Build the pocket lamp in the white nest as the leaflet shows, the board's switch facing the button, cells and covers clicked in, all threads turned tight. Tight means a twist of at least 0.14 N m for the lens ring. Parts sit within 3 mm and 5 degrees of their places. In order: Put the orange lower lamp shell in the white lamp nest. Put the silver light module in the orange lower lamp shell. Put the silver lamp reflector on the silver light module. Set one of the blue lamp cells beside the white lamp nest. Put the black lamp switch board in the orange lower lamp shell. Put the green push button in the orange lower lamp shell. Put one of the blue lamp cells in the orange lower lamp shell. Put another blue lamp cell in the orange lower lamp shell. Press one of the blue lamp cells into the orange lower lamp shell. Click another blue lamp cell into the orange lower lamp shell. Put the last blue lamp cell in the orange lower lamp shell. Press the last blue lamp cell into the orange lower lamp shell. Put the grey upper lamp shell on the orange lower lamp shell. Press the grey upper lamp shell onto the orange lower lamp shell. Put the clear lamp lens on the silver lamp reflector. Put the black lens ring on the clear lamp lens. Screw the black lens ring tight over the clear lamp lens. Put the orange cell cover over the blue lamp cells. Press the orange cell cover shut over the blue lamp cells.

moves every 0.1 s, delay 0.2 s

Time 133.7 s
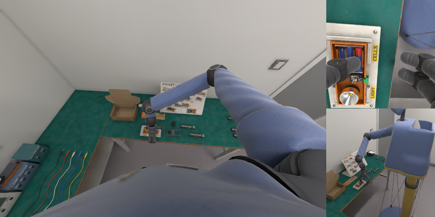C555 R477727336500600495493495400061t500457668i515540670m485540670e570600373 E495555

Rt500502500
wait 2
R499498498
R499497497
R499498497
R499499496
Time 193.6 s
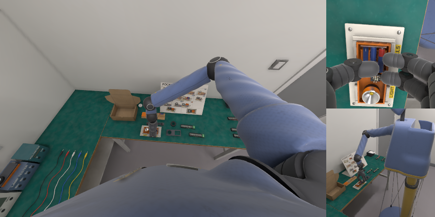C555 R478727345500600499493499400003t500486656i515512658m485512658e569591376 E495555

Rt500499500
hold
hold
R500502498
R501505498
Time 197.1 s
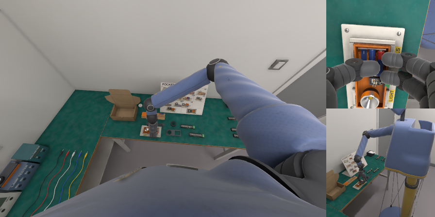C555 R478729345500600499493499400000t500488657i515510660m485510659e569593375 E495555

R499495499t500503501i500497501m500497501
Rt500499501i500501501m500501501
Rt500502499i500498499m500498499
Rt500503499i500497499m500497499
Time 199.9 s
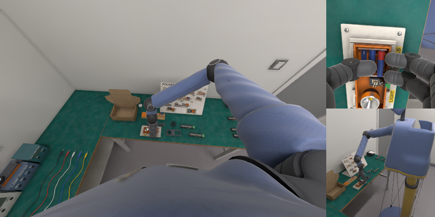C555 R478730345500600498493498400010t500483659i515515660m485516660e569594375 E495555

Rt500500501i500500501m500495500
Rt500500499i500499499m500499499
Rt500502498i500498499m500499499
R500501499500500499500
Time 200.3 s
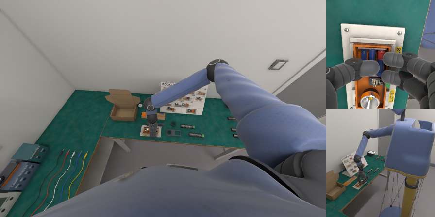C555 R478730345500600498493498400003t500486659i515512660m485512660e569594375 E495555

R500501499t500503499m500498500
hold
hold
R500501500
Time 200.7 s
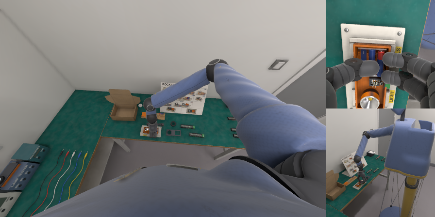C555 R478730345500600498493498400003t500486658i515512660m485512660e569594375 E495555

hold
R500501501
hold
R500501501
hold
Ri500497499m500497499
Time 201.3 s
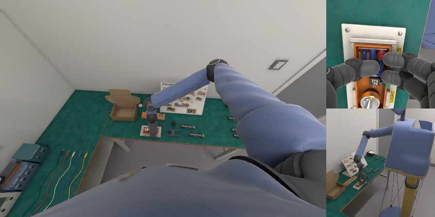C555 R478730346500600498493498400003t500487658i515512660m485512660e569594375 E495555

hold
hold
R500501500
R500501499
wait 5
R500501499
hold
R500500499
R500499499
hold
R499498499
hold
R499498499
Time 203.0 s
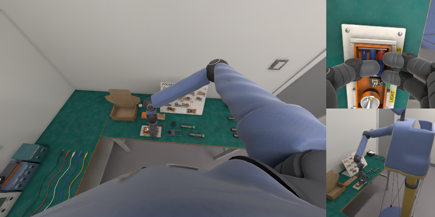C555 R478730345500600498493498400003t500487658i515512660m485512660e569594375 E495555

Rm500497499
Rt500502499i500498499
hold
Rt500502499i500498499m500498499
Rt500502499i500498499m500498499
Rt500502499i500498499m500498499
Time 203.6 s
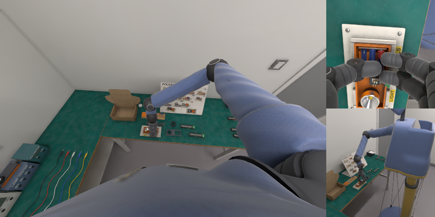C555 R478729345500600498493498400000t500490657i515509659m485509659e569593375 E495555

Rt500503499i500498499m500498499
Ri500498500
R499497499t500499500i500501500m500501500
R499495499500502500500t500495502i500504502m500504502
R500493498500511500500t500485503i500515502m500515502
R500492498500522500500t500477504i500522502m500522502
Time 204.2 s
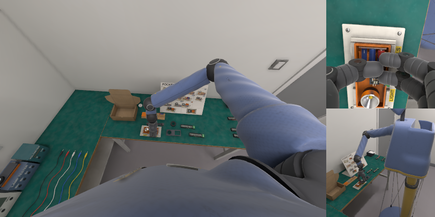C555 R478729345500600498492498400000t500492656i515507658m485507658e569593375 E495555

R500494498501531499500e508507497
R500497497501538499500t500489501i500511500m500511500e508510496
R500499496500540500500
R500499497500540500500
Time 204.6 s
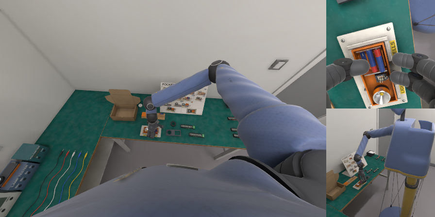C555 R478726345500600499456499410035t500470660i515528660m485528660e571595375 E495555

R500499497501540499500t500500499
R500499497501540500500e507512494
R500501496500539500500
R500501497500535500500
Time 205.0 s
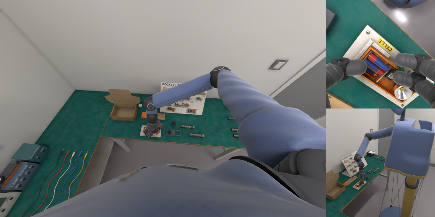C555 R478726344499600500415499447040t500468660i515530660m485530660e575602372 E495555

R500501498500521500500
R499499499500507500500
hold
R499499499
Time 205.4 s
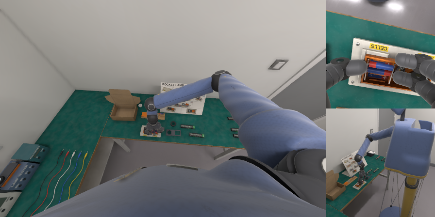C555 R478727343499600500400499493039t500468659i515530660m485530660e578606369 E495555

hold
hold
R498501499
R498504499501499500500
R498504499
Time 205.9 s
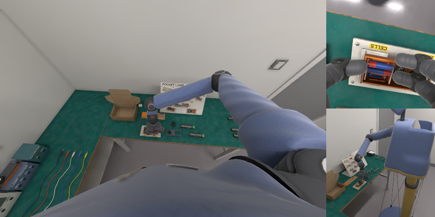C555 R478727343499600500400499493039t500468659i515530660m485530660e578607369 E495555

R499503499
hold
R499501498
hold
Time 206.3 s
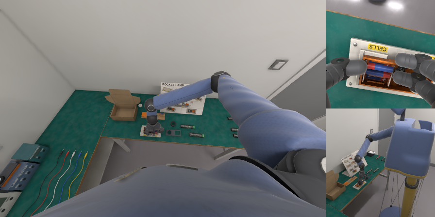C555 R478729343499600501400499492039t500468659i515530660m485530660e577608369 E495555

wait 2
R500499500
Rt500501500
Rt500503499i500498499m500498499
Rt500501500i500499500m500499500
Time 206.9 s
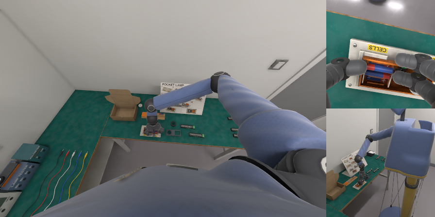C555 R478729343499600501400499492039t500468659i515530660m485530660e577608369 E495555

R499500499t500503499i500498499m500498499
R499501499t500505498i500496499m500496499
R499501499t500507497i500494498m500494498
R499501499t500499501i500501501m500499501
hold
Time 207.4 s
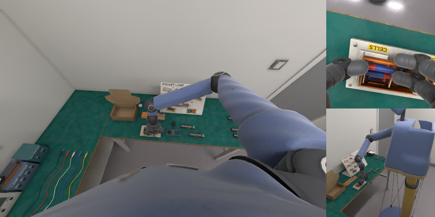C555 R478730343499600501400499492036t500471658i515529659m485529660e578608369 E495555

hold
Rm500499500
Rt500499501
hold
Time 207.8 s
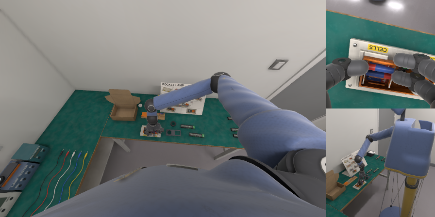C555 R478730343499600501400499492035t500471658i515528660m485529660e577608369 E495555

hold
Ri500495500
hold
Ri500499500
Rt500502499i500500499m500497499
Rt500505498i500499498m500495498
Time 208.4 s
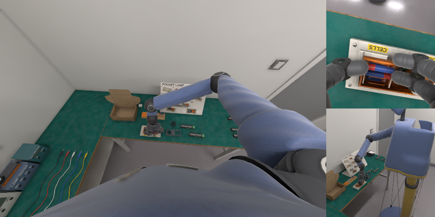C555 R478730343499600501400499492034t500470658i515525660m485529660e577608369 E495555

Rt500507498i500496498m500493498
hold
Rt500508497i500497499m500492497
Rt500508498m500491497
Ri500498500
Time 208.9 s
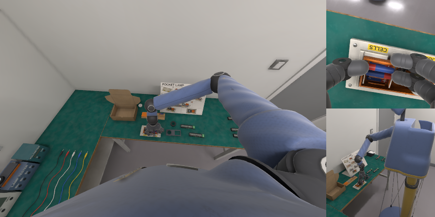C555 R478730343499600501400499492032t500471658i515523658m485529661e577608369 E495555

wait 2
R499500499
hold
R499499499
hold
R498498499
hold
R499498499
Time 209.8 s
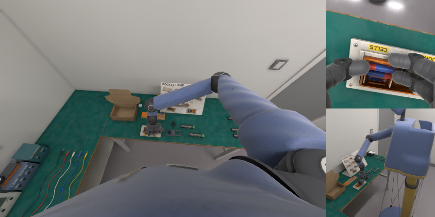C555 R478730343499600501400499492030t500472659i515520658m485529661e577608369 E495555

R499497499
hold
R499497499
hold
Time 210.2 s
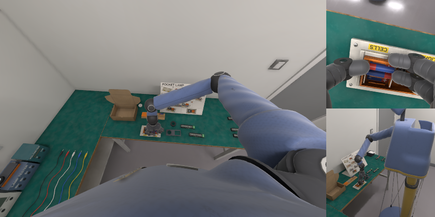C555 R478729343499600501400499492030t500472659i515520658m485529661e578608369 E495555

hold
R499498499
hold
hold
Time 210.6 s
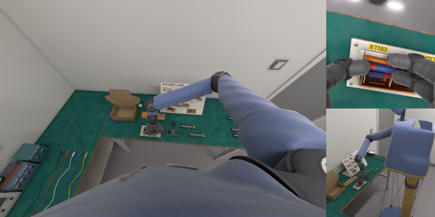C555 R478729343499600501400499492030t500472659i515520658m485529661e578608369 E495555

hold
R499500499
hold
R499501499
hold
R498500499
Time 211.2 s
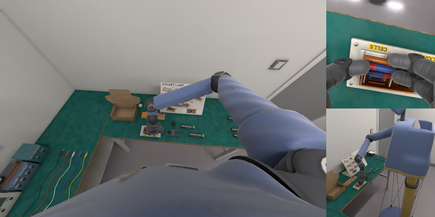C555 R478729343499600501400499492030t500472659i515520658m485529661e578608369 E495555

R498500500
R499501499
R499501499t500506497m500493497
Rt500502499m500497499
